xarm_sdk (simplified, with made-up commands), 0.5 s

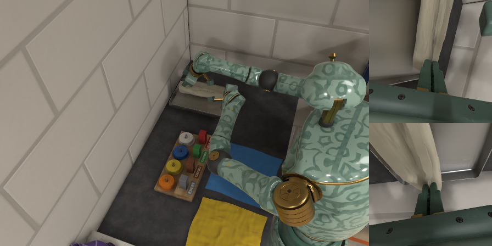R 775 -211 880, 52 1 -85, -21 97 -12, 2. L 572 -247 877, 49 -63 -60, 14 -62 77, 2. Base. Camera 89 749 1987, 38 -52 -77, -84 -54 -5
right.set_servo_cartesian([775.0, -210.5, 880.2, -171.8, 30.3, -163.4])
right.set_gripper_position(17)
left.set_servo_cartesian([571.5, -246.8, 877.4, 127.9, -12.6, 28.1])
left.set_gripper_position(17)
base.move(0.0, 0.0, 0.0)

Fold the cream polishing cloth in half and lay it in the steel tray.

right.set_servo_cartesian([766.5, -169.5, 841.6, -165.9, 29.9, -160.5])
right.set_gripper_position(0)
left.set_servo_cartesian([562.3, -210.3, 840.3, 136.5, -14.5, 25.9])
left.set_gripper_position(0)
base.move(0.0, 0.1, 0.0)
